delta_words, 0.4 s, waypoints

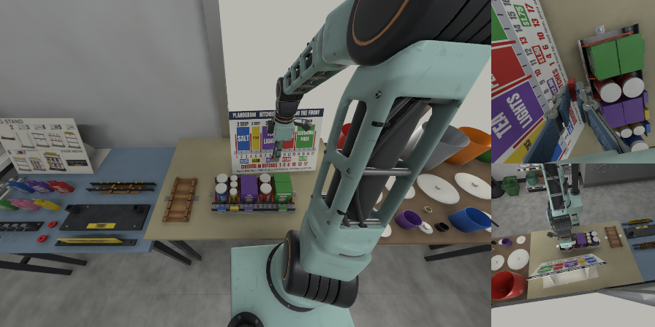R 129 515 456, 1 100 -1, 0 -1 -100, 12. Base. Camera 1477, 0 78 62, 100 0 0

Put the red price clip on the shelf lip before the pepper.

R right 1 up 1 near 2 tipaway 0 close 4 B417469500
